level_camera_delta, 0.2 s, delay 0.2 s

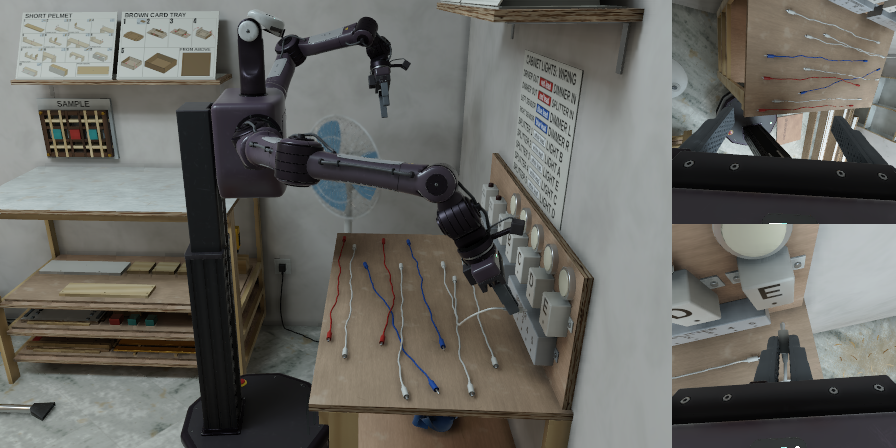R 337 563 987, 53 84 -11, -20 0 -98, 10. L 159 347 1910, 9 87 -49, -3 -49 -87, 110. Base. Camera 1622, 0 37 93, 100 1 0

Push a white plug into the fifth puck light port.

R519523496500485499490 L501500500500500500500 B500500500
